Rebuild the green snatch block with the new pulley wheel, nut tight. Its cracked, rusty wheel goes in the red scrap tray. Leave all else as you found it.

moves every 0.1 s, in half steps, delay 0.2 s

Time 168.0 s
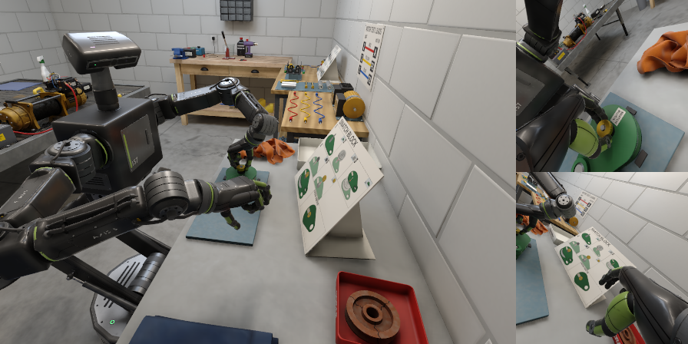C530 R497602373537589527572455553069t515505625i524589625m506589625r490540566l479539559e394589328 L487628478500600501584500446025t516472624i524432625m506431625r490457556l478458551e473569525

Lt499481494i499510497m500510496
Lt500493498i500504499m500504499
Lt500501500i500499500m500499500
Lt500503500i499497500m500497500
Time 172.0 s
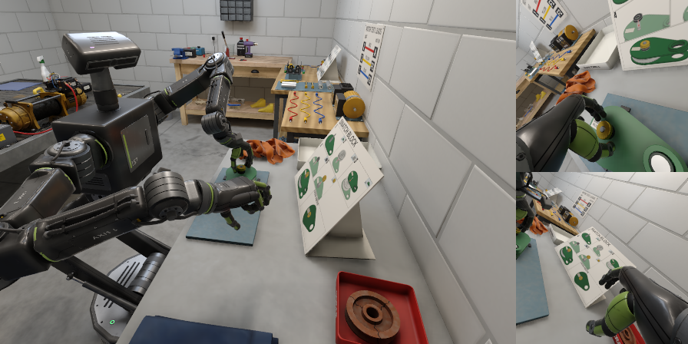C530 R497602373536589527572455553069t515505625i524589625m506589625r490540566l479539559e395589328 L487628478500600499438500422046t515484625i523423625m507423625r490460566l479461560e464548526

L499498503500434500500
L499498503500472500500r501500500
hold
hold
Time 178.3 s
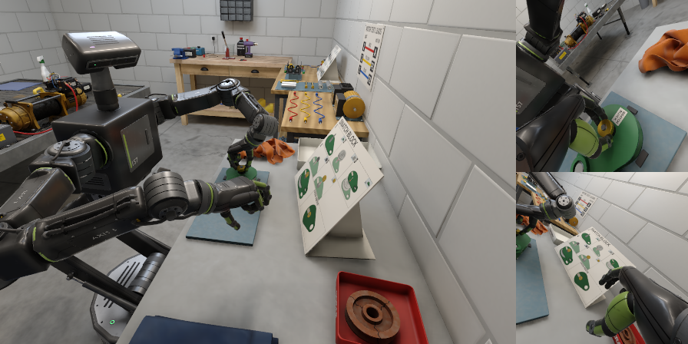C530 R497602373537589527572455553069t515505625i524589625m506589625r490540566l479539559e394589328 L487629477499600500585500448024t518472624i524431625m505434624r490457556l478458551e473570525

Lt496480494i499510498m500507498
Lt499495499i500502500m500502500
Lt500501500i500499500m500499500
Lt500503500i500496500m500496500
L499498503t499507500i500493500m500493500r500500501l500500501
Lt497513500i500490500m501487500r500500503l500501503
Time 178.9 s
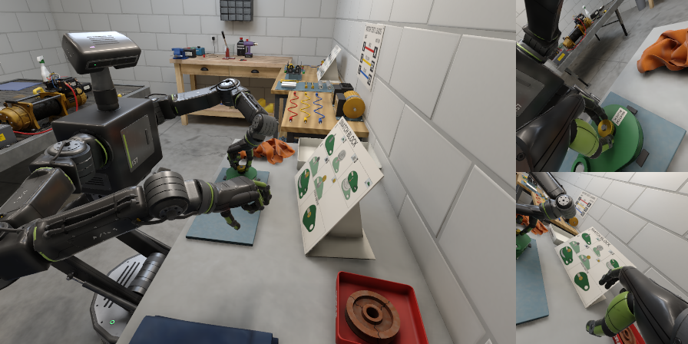C530 R497602373537589527572455553069t515505625i524589625m506589625r490540566l479539559e394589328 L486629477500600500585500447027t519474624i524430625m505433625r490457556l478458551e473570526

Lt497511500i500494500m501491500r500501503l501503504
Lt497505500m501496500r500502506l501502505
Lr500502505l500501503
Lr499500503l500500502
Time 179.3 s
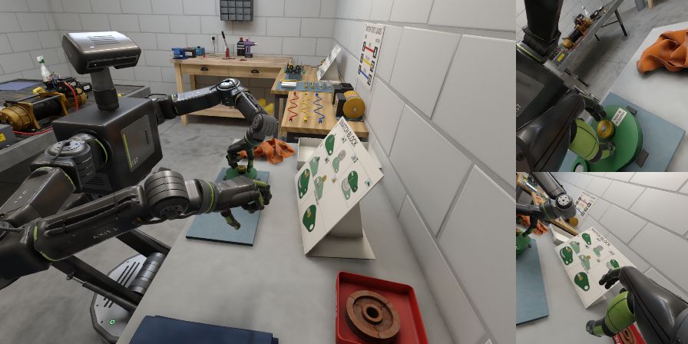C530 R497602373536589527572455553069t515505625i524589625m506589625r490540566l479539559e394589328 L487629478500600500585500447050t517486624i524421625m506421625r490458559l478460553e473570525

L498490501t500499500r500500502l500500502e497486495
L498468501r500500502e490462492
L499444506500498500500t500508500i500491500m500491500l501500502e486452497
L498424513500492500500t500520500i500480500m500480500r500500502e485456507
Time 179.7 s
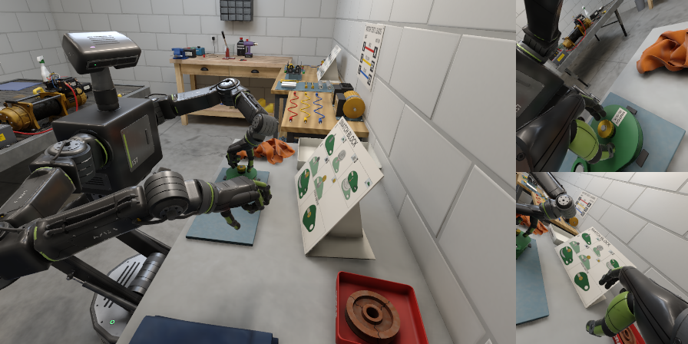C530 R497602373536589527572455553069t515505625i524589625m506589625r490540566l479539559e394589328 L487628477500600500585500447050t515486624i524421625m507421625r490459564l478461557e473569525

L499420524500484500500e482460521
L498440539500474500500m500490500l500500501e481470538
L497460549500468500500
L497470552500464500500
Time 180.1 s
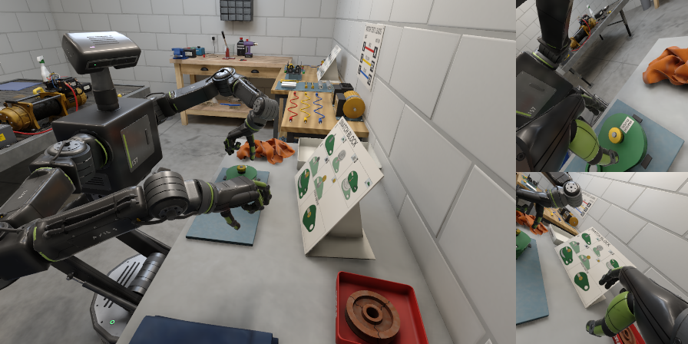C530 R497602373537589527572455553069t515505625i524589625m506589625r490540566l479539559e394589328 L487614480500600500588500452084t515503625i524403626m507404625r490459566l479461559e470559527

L497470552500464500500
L497470552500464500500
L497470552500464500500e473490552
L497470552500464500500e473488547
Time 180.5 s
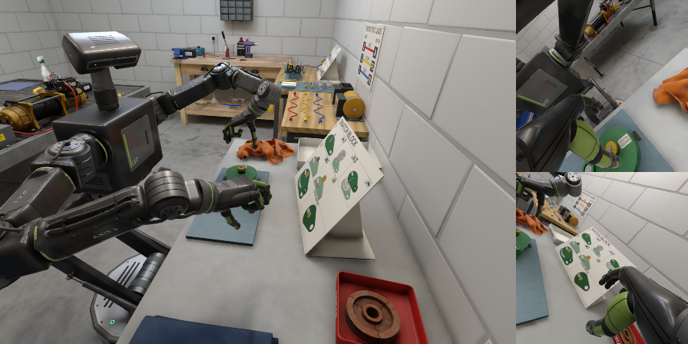C530 R497602373536589527572455553069t515505625i524589625m506589625r490540566l479539559e394589328 L486606490500600500597500476090t515506624i524401625m507401625r490459566l479461560e465557538

L496470550500466500500
L495474545500470500500
L497480537500476500500
L498488520500486500500
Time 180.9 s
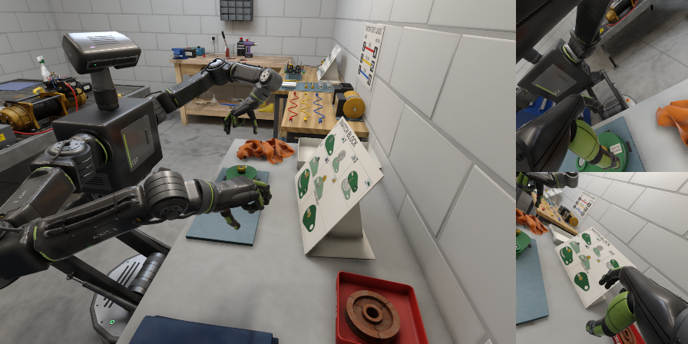C530 R497602373537589527572455553069t515505625i524589625m506589625r490540566l479539559e394589328 L486600501500600500600500502090t515506624i524401625m507401625r490459566l479461560e460555550

hold
hold
L498498501
hold
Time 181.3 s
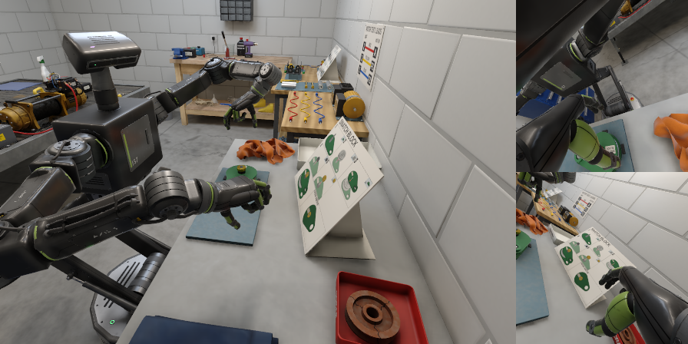C530 R497602373536589527572455553069t515505625i524589625m506589625r490540566l479539559e394589328 L486598506500600500599500514090t515506624i524401625m507401625r490459566l479461560e457555554

hold
hold
hold
hold
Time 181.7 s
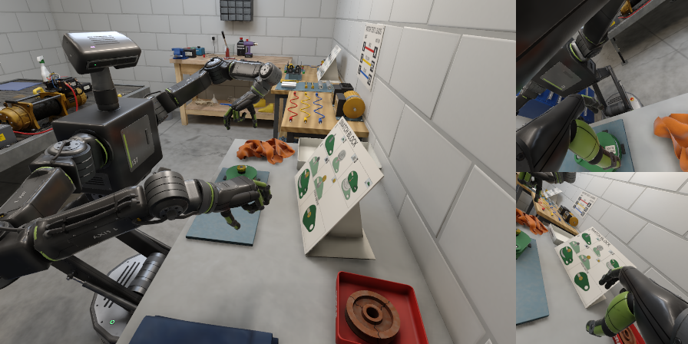C530 R497602373536589527572455553069t515505625i524589625m506589625r490540566l479539559e394589328 L486597505500600500599500514090t515506624i524401625m507401625r490459566l479461560e457555554

hold
hold
hold
hold
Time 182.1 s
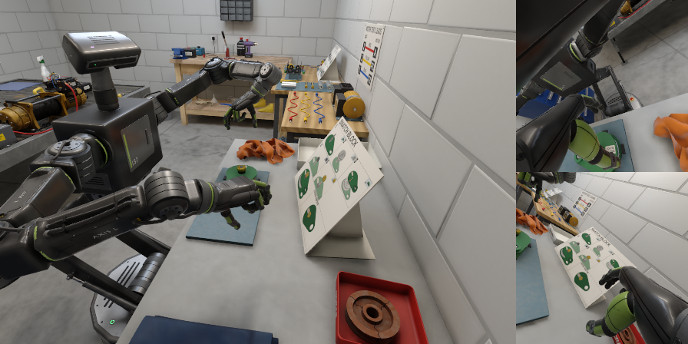C530 R497602373536589527572455553069t515505625i524589625m506589625r490540566l479539559e394589328 L486597505500600500599500514090t515506624i524401625m507401625r490459566l479461560e457555554

done
